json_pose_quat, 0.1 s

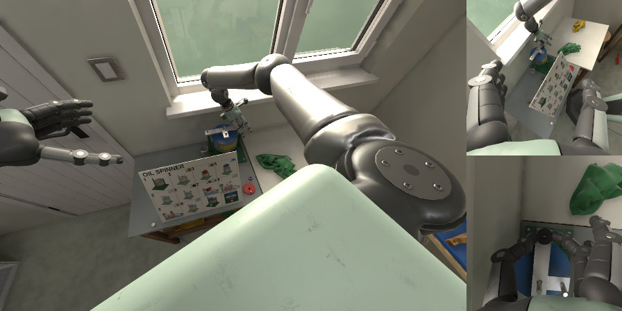R 616 -407 215, -10 -43 -90, -99 15 4, 20, tips 0 -19 144, 23 78 145, 0 18 146, -23 78 145. L 457 88 585, 23 -78 -59, -97 -15 -18, 126, tips 0 76 145, 23 -74 147, 0 -74 147, -23 -74 147. Base. Camera 115 -37 839, 46 -30 -84, -54 -84 0
{"right": {"position": [0.616, -0.407, 0.215], "rotation": [0.184, 0.641, -0.734, 0.130], "gripper": 0.020, "thumb": [0.000, -0.019, 0.144], "index": [0.023, 0.078, 0.145], "middle": [0.000, 0.018, 0.146], "ring": [-0.023, 0.078, 0.145]}, "left": {"position": [0.457, 0.088, 0.585], "rotation": [0.232, 0.649, -0.610, 0.392], "gripper": 0.126, "thumb": [0.000, 0.076, 0.145], "index": [0.023, -0.074, 0.147], "middle": [0.000, -0.074, 0.147], "ring": [-0.023, -0.074, 0.147]}, "base": [0.000, 0.000, 0.000]}

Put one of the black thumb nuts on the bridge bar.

{"right": {"position": [0.617, -0.407, 0.215], "rotation": [0.187, 0.627, -0.745, 0.130], "gripper": 0.005, "thumb": [0.000, -0.006, 0.139], "index": [0.023, 0.079, 0.144], "middle": [0.000, -0.007, 0.135]}}
